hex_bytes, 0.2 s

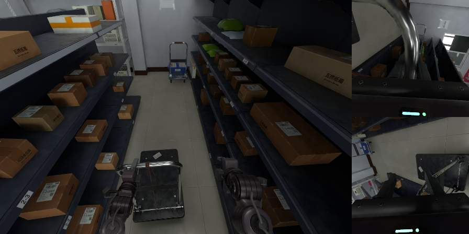R 189 544 314, 0 71 70, 0 70 -71, 60. L -193 619 378, 1 20 98, -1 -98 20, 23. Base. Head 0 40. Camera 1416, 0 65 76, 100 0 0

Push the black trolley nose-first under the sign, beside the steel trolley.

80080080080080080074F800800800800800800FFFA2E830800800800
